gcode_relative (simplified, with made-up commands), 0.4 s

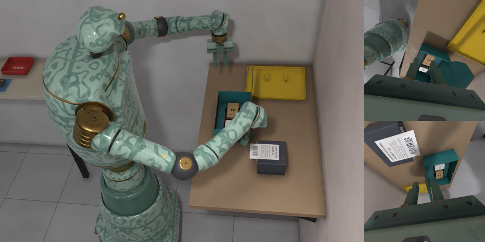R 566 -21 210, 6 53 -84, -99 11 0, 30. L 459 345 200, -1 -22 -98, 100 6 -2, 30. Base. Camera 460 -1074 1424, -10 66 -74, 99 3 -10

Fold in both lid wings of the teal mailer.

T2 G91 G1 X86.3 Y-3.2 Z32.0 A-3.7 B-1.0 C-5.6 S29.6
